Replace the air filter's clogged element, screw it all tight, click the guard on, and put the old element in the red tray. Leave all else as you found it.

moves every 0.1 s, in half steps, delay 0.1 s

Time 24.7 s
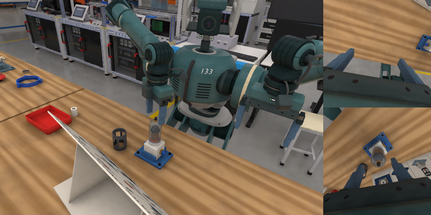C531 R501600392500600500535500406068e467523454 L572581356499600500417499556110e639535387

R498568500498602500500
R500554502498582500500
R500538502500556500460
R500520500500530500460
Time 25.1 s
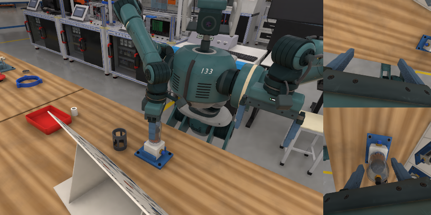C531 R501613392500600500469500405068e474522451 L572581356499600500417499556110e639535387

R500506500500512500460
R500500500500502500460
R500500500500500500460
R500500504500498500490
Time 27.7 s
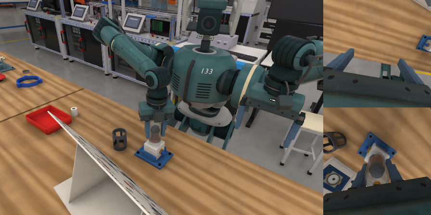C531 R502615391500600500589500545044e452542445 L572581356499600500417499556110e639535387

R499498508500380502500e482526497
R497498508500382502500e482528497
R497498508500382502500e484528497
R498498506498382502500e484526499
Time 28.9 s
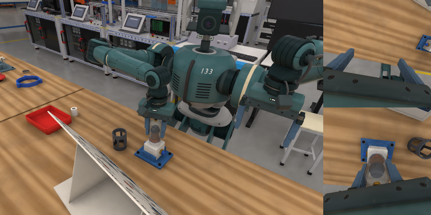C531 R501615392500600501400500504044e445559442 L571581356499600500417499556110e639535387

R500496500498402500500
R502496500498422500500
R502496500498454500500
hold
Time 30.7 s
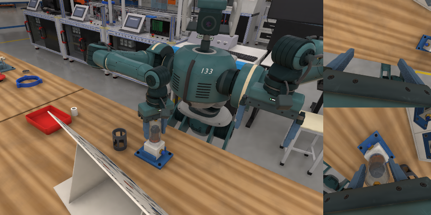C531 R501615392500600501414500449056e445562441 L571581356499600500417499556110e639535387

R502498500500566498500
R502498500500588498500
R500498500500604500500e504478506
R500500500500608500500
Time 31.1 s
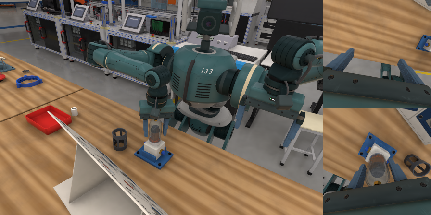C531 R501614392500600500400500501056e445559442 L571581356499600500417499556110e639535387

R500500500500608500500
R500500500500608498500
R500500500500608498500e506474506
R500500500500608500500
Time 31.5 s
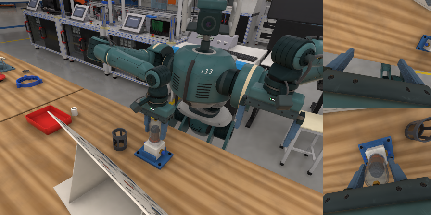C531 R501614392500600500425500566056e446556443 L571581356499600500417499556110e639535387

R500500500500608500500
R500500500500608500500
R500500502500608498500e510474507
R500500500500608498500
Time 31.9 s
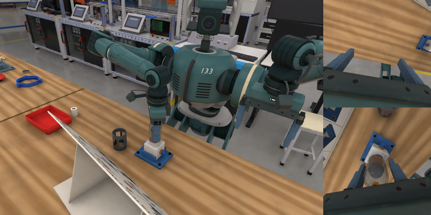C531 R501614392500600500497500600056e448551444 L571581356499600500417499556110e639535387

R500500500500608500500
R500500500500608500500
R500500502500608500500e517468509
R498500502500608500500
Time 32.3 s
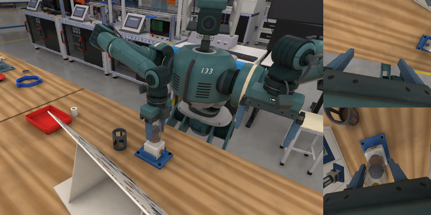C531 R501614392500600500577500563056e451543446 L572581356499600500417499556110e639535387

R500500500500608500500
R500500500500608500500
R500500500500608500500e524468508
R500500500500608500500
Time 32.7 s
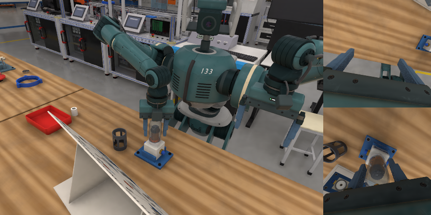C531 R501614392500600500599500487056e456537447 L571581356499600500417499556110e639535387

R500500500500602500500
R498500500500588498500
R500500500500564500460
R500500500500532500460
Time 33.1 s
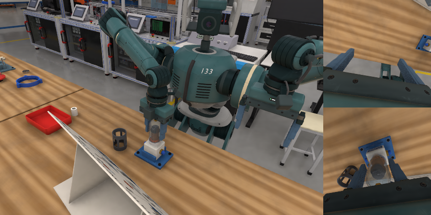C531 R501614392500600500572500430056e459532448 L572581356499600500417499556110e639535387

R500500500500510500460
R496500504500500500490
R496500502500498500490
R496500502500498500490
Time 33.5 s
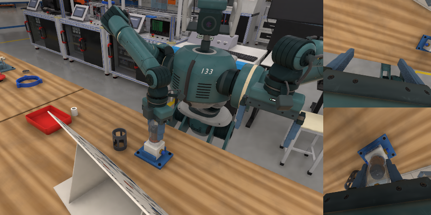C531 R502614392500600500560500420044e461531448 L572581356499600500417499556110e639535387

R496500502500488500500e500498502
R496500502500460500500
R496500502500432500500
R496500502500408500500
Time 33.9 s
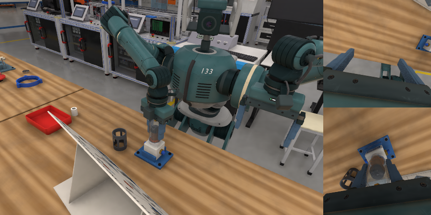C531 R502614392500600500579499439044e459533448 L572581356499600500417499556110e639535387

R498500502500394500500
R498498502500390500500
R498498500500390500500e478528494
R500498500500392500500
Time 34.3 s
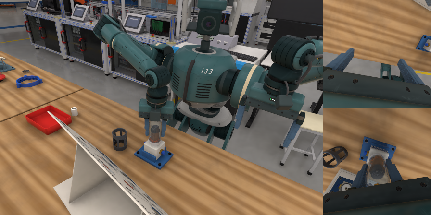C531 R501614392500600500599500515044e453540446 L571581356499600500417499556110e639535387

R500498500500392500500
R502498500498392500500
R502498500498392500500e486524495
R504498500498390500500
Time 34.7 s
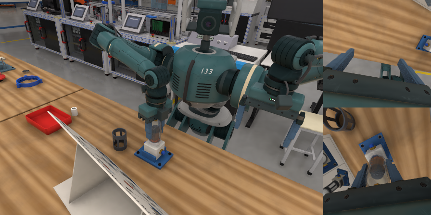C531 R501614392500600500558500582044e450546445 L571581356499600500417499556110e639535387

R504498502498390500500
R504498502498392500500
R506498502498392500500e492520495
R506498504498390500500
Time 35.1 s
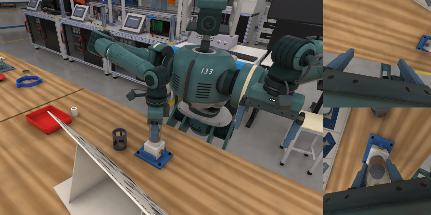C531 R501614391500600501480499598044e447552443 L571581356499600500417499556110e639535387

R506498504498390500500
R506498504498392500500
R506498506498392500500e494516498
R504498506498390500500
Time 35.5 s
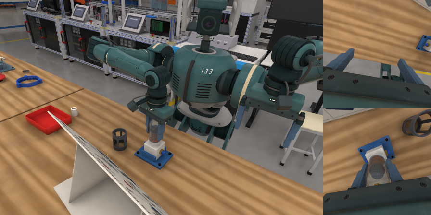C531 R501614391500600500415500553044e446557442 L571581356499600500417499556110e639535387

R504498506498390500500
R503498508498390500500
R503498508498396500500e494512502
R501498508498412500500
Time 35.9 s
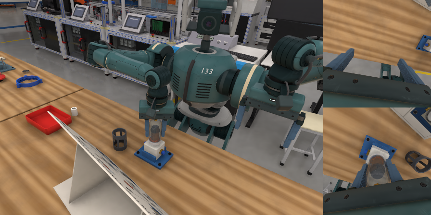C531 R501614391500600500401500485044e446560441 L572581355499600500417499556110e639535387

R501498508498436500500
R499498508498466500500
hold
hold
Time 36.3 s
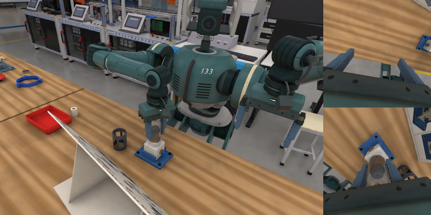C531 R501614391500600500414500448044e445562441 L572581355499600500417499556110e639535387

R500500502500500500500
hold
hold
hold
R500500500500500500500
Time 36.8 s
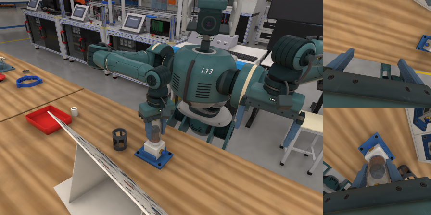C531 R501614391500600500415500448044e445562440 L571581356499600500417499556110e639535387

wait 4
R500500500500500500515
R500500500500500500512
hold
hold
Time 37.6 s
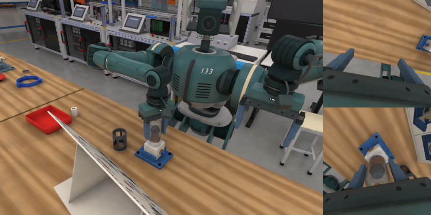C531 R501614391500600500415500448056e445562440 L571581356499600500417499556110e639535387

R500500502500516500500
R500498506498544500500
R500498506498570498500
R500498502500590498500
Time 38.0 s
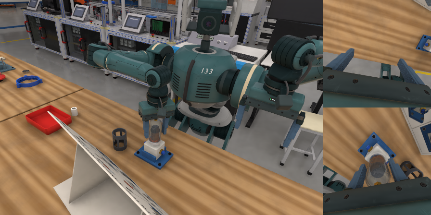C531 R501614392500600499403500475056e445561441 L572581356499600500417499556110e639535387

R500500500502604500500e504478504
R500500500500608500500
R500500500500608498500
R498500500500608498500
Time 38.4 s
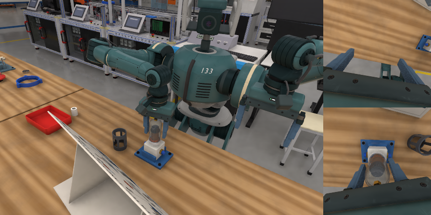C531 R501614392500600500414500551056e446557442 L572581356499600500417499556110e639535387

R500500500500608500500e508474507
R500500500500608500500
R500500500500608500500
R500500500500608498500
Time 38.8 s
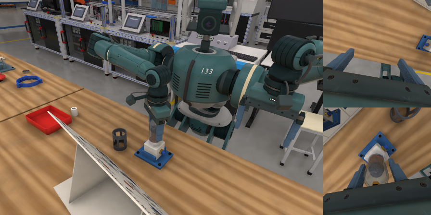C531 R501614392500600500479500598056e447552443 L572581356499600500417499556110e639535387

R500500500500608498500e510474507
R500500502500608500500
R500500500500608500500
R500500500500608500500
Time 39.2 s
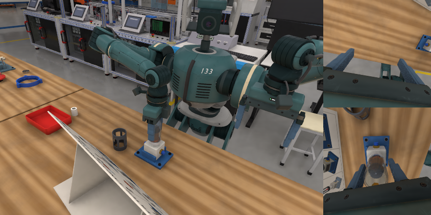C531 R501614392500600500556500583056e449547445 L572581356499600500417499556110e639535387

R500500500500608500500e516470507
R500500500500608500500
R500500500500608500500
R500500500500608500500e520468507
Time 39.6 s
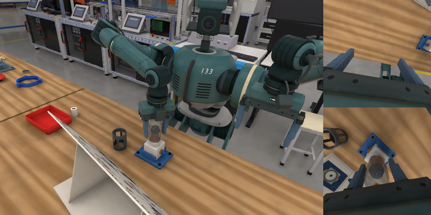C531 R501614392500600500599500516056e453541446 L571581356499600500417499556110e639535387

R500500500500608500500
R500500500500608500500
R500500500500600500500
R498500500500586500500
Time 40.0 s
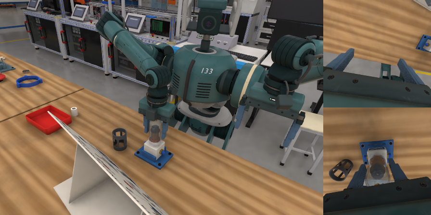C531 R502614392500600500580500441056e458534447 L571581356499600500417499556110e639535387

R498500500500560500460
R500500500500530500460e512486505
R500500500500508500460
R498500504500500500490
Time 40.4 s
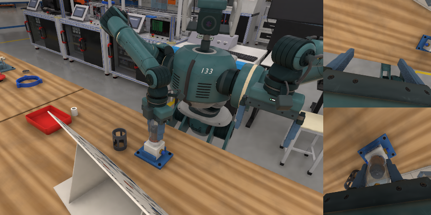C531 R502614391500600500560500420045e460532448 L572581356499600500417499556110e639535387

R498500504500498500490
R498500504500498500490
R498498504500486500500
R498498504500458500500
R498498504500430500500
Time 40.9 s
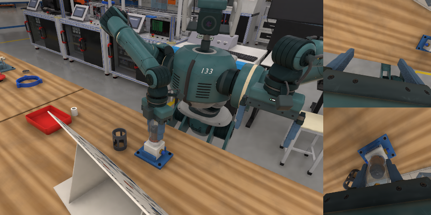C531 R502614391500600500571500429044e459533448 L572581356499600500417499556110e639535387

R498498502500406500500
R498498502500394500500
R500498502500390500500e478528494
R500498502500390500500
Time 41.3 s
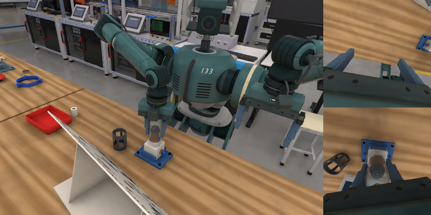C531 R501614392500600500600500495044e454539446 L571581356499600500417499556110e639535387

R500498502500390500500
R500498502500390500500
R502498502500390500500e484526495
R502498502498390500500
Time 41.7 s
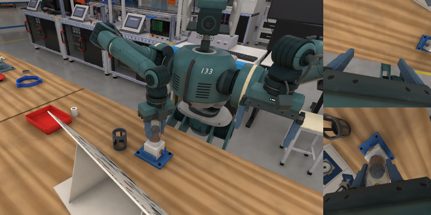C531 R501614392500600500572500570044e450546445 L571581356499600500417499556110e639535387

R502498502498390500500
R502498502498390500500
R504498502498390500500e492520495
R504498502498390500500
